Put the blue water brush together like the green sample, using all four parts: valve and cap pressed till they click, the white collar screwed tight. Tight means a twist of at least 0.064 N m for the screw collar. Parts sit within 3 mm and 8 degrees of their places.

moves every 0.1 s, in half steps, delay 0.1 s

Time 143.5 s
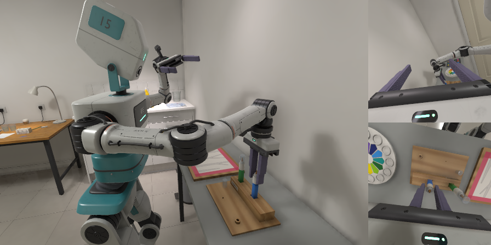C517 R563601385499600500476500597032e502543344 L505496455558507419422535448128e465547560

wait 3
R500500500500500500494
hold
hold
R500500500500546500500
R500500500500590500500
R500500500500602500500
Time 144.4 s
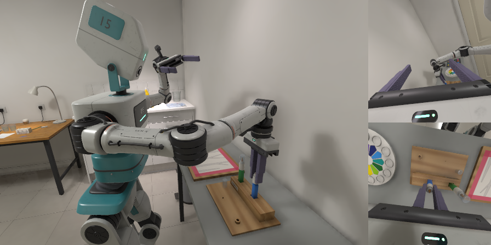C517 R563601385499600500489500599021e502543344 L505496455558507419422535448128e465547560

R500500500500604500500
R500500500500604500500
R500500500500604500500
R500500500500604500500
R500500500500604500500
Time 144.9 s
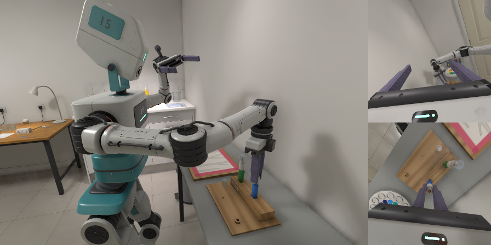C517 R563601385500600501577500563021e502544343 L505496455558507419422535448128e465547560

R500500500500606500500
R500500500500606500500
R500500500500604500500
R500500500500604500500
R500500500500604500500
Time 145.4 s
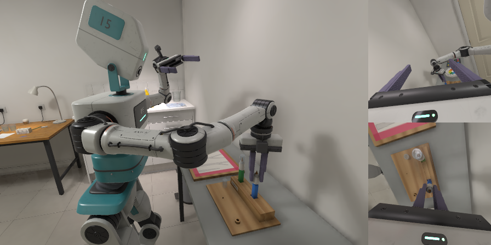C517 R563601385500600501595500468021e502545343 L505496455558507419422535448128e465547560

R500500500500604500500
R500500500500604500500
R500500500500604500500
R500500500500604500500
R500500500500604500500
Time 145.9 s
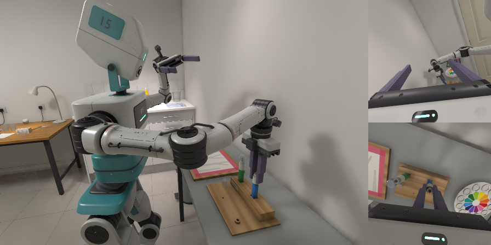C517 R564601385501600500524500403021e502545343 L505496455558507419422535448128e465547560

R500500500500604500500
R500500500500606500500
R500500500500606500500
R500500500500604500500
R500500500500604500500
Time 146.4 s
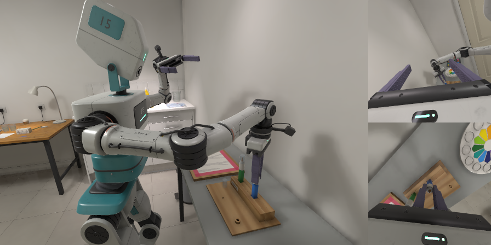C517 R563601385500600500431500428021e502546344 L505496455558507419422535448128e465547560

R500500500500604500500
R500500500500604500500
R500500500500604500500e499510502
R500500500500604500500
R500500500500598500510
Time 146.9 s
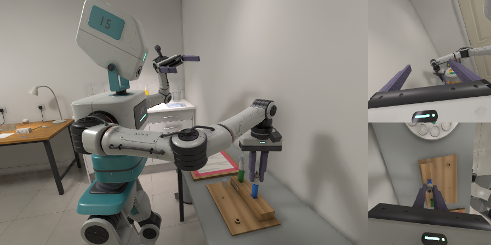C517 R563602385500600500402500519021e502547344 L505496455558507419422535448128e465547560

R500500500500562500500
R500500500500516500500
R500500500500460500500
R500500500500416500500
R500500500500400500500
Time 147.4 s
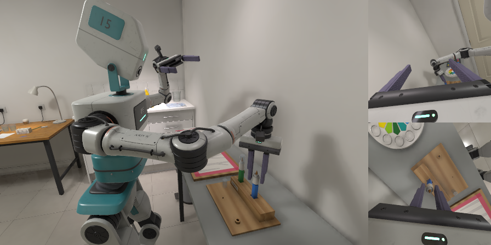C517 R563602385500600500414500551031e502548345 L505496455558507419422535448128e465547560

R500500500500396500500
R500500500500396500500
R500500500500396500500
R500500500500396500500
R500500500500396500500
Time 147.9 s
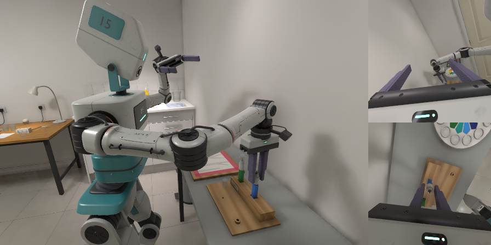C517 R563602385500600499415500447031e502546344 L505496455558507419422535448128e465547560

R500500500500396500500
R500500500500396500500
R500500500500396500500
R500500500500396500500
R502500501502396501500
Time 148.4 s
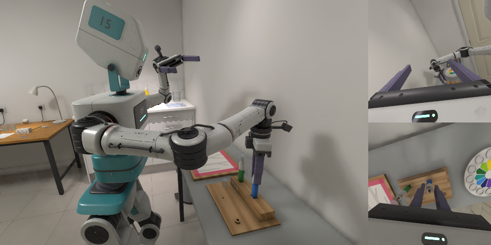C517 R563602385500600499499499400031e502546343 L505496455558507419422535448128e465547560

R502500501502396501500
R500500500500394500500
R498498499500394500500
R500498500500396500500
R500500500500396500500
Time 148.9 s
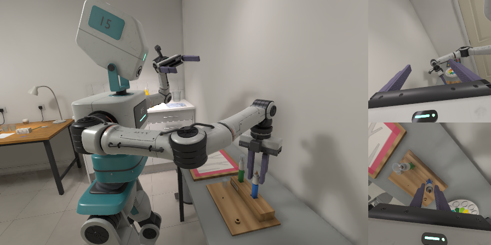C517 R563601385500600500584500446031e502545343 L505496455558507419422535448128e465547560

R500502500500396500500
R500500500500396500500
R500500500500396500500
R500500500500396500500
R500500500500396500500
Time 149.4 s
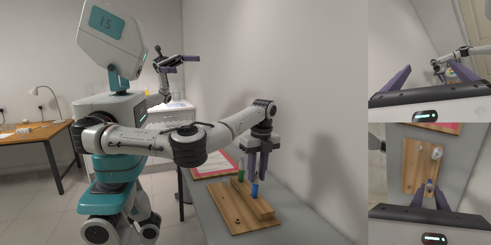C517 R563601385500600500595500532031e502544343 L505496455558507419422535448128e465547560

R500500500500396500500
R500500500499396502500
R500500500499396502500
R500500500500396500500
R500500500500402500486
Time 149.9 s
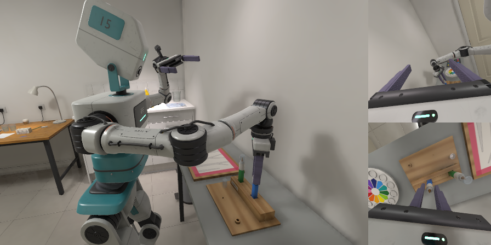C517 R563601385499600500524500597031e502544344 L505496455558507419422535448128e465547560

R500500500500438500500
R500500500500476500500
hold
hold
hold
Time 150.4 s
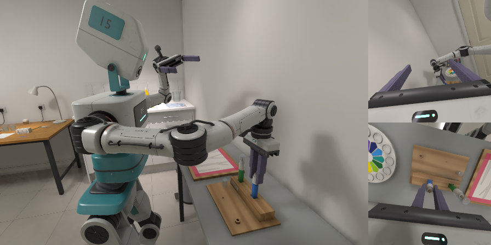C517 R563602385499600500475500597022e502543344 L505496455558507419422535448128e465547560

hold
R500500500500500500494
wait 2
R500500500500544500500
R500500500500590500500
R500500500500604500500
R500500500500604500500
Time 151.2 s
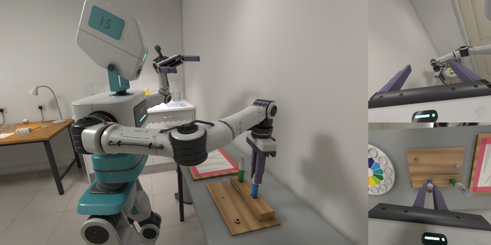C517 R563602385499600500509500600022e502544344 L505496455558507419422535448128e465547560

R500500500500604500500
R500500500500604500500
R500500500500604500500
R500500500500604500500
R500500500500604500500
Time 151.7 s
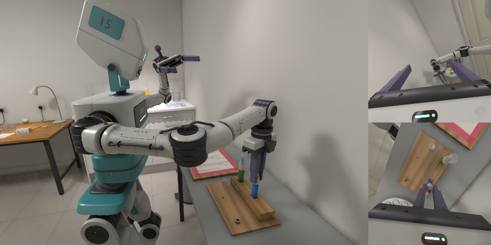C517 R563602385499600501589500546022e502544344 L505496455558507419422535448128e465547560

R500500500498604499500
R500500500498604499500
R500500500500604500500
R500500500500604500500
R500500500500604500500
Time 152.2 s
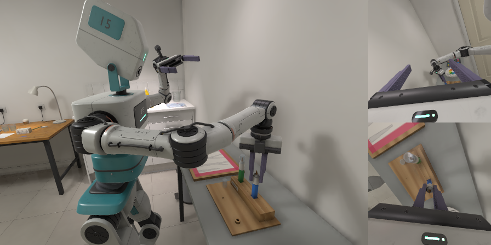C517 R563602385500600501587500450022e502545343 L505496455558507419422535448128e465547560

R500500500498604499500
R500500500500604500500
R500500500500604500500
R501500498500604500500
R500500500500604500500
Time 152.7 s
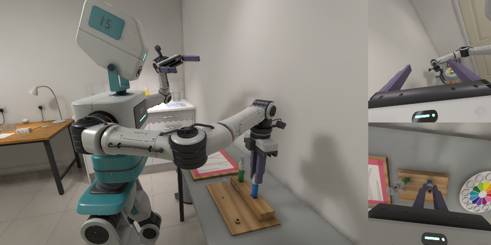C517 R563602385501600500495500400022e502545343 L505496455558507419422535448128e465547560

R500500500500606500500
R500500500500606500500
R500500500500604500500
R500500500500604500500e502512505
R500500500500604500500
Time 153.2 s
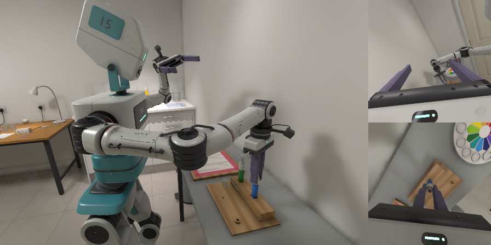C517 R563602385501600500413500451022e502547344 L505496455558507419422535448128e465547560

R500500500500604500500
R500500500500604500500
R500500500500604500500
R500500500500596500510
R500500500500562500500
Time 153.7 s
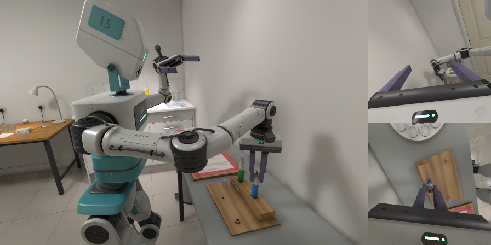C517 R563602385500600500408500538022e502548344 L505496455558507419422535448128e465547560

R500500500500518500500
R500500500500462500500
R500500500500416500500
R500500500500398500500
R500500500500396500500
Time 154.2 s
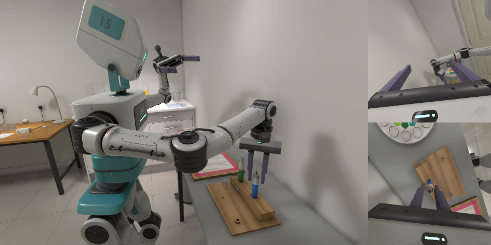C517 R563602385500600500406500534032e502548344 L505496455558507419422535448128e465547560

R500500500500396500500
R500500500500394500500
R500500500500394500500
R500500500500396500500
R500500500500396500500
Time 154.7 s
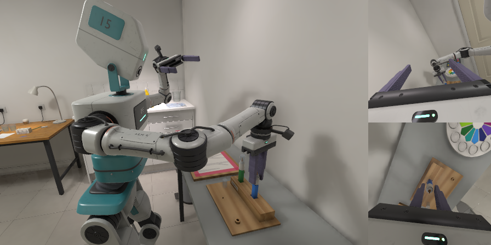C517 R563602385500600500421500438032e502547344 L505496455558507419422535448128e465547560

R500498500500396500500
R500500500500396500500
R500500500500396500500
R500500500500396500500
R500500500500396500500
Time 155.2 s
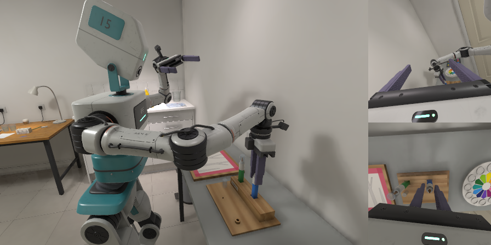C517 R563602385500600500510500400032e502546343 L505496455558507419422535448128e465547560

R500500500500396500500
R500500500500396500500
R500500500500396500500
R500500500500396500500
R500500500500396500500
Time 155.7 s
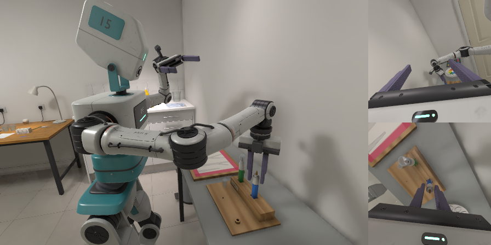C517 R563602385501600500589500455032e502545343 L505496455558507419422535448128e465547560

R500500500500396500500
R500500500499396502500
R500500500499396502500
R500500500500396500500
R500500500500396500500
